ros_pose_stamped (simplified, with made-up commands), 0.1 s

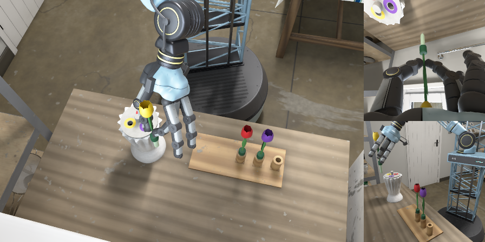R 718 -303 380, 46 -35 -82, 68 73 7, 2, tips 0 -15 175, 30 100 174, 0 10 178, -30 100 174. Camera 1119 -236 1152, -47 1 -88, 13 99 -6
pose: {position: {x: 0.7182, y: -0.3028, z: 0.3797}, orientation: {x: 0.362, y: 0.881, z: -0.081, w: 0.293}}
gripper: {position: 0.0017}
thumb: {thumb_x: 0.0000, thumb_y: -0.0148, thumb_z: 0.1752}
index: {index_x: 0.0303, index_y: 0.0999, index_z: 0.1738}
middle: {middle_x: 0.0000, middle_y: 0.0102, middle_z: 0.1777}
ring: {ring_x: -0.0303, ring_y: 0.0999, ring_z: 0.1738}

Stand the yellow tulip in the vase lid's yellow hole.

pose: {position: {x: 0.6777, y: -0.3446, z: 0.3725}, orientation: {x: 0.361, y: 0.882, z: -0.084, w: 0.290}}
gripper: {position: 0.0000}
thumb: {thumb_x: 0.0000, thumb_y: -0.0112, thumb_z: 0.1739}
index: {index_x: 0.0303, index_y: 0.0998, index_z: 0.1739}
middle: {middle_x: 0.0000, middle_y: 0.0036, middle_z: 0.1747}
ring: {ring_x: -0.0303, ring_y: 0.0998, ring_z: 0.1739}
